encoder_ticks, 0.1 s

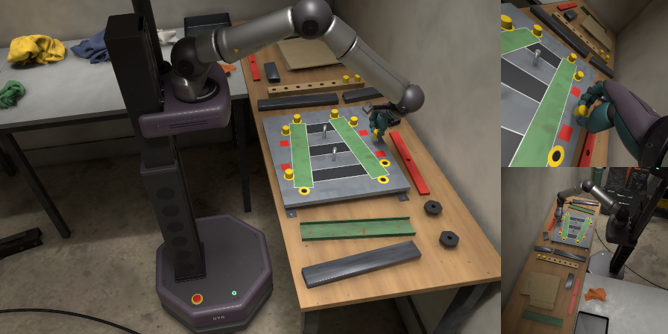R joints 19 69 1 59 -142 -69 54, 622 -81 941, 0 0 -100, 4 100 0, 17, tips 15 31 124, 24 63 125, 6 64 125, -10 42 56, -22 42 51. Torso joints 828. Base. Camera 104 -1042 1804, 7 71 -70, 99 -15 -6
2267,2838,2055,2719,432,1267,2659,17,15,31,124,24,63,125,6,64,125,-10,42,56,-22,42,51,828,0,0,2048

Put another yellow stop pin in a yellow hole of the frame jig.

2311,2899,2019,2616,435,1196,2632,3,16,46,120,23,57,123,6,56,122,-11,42,56,-22,42,51,828,0,0,2048
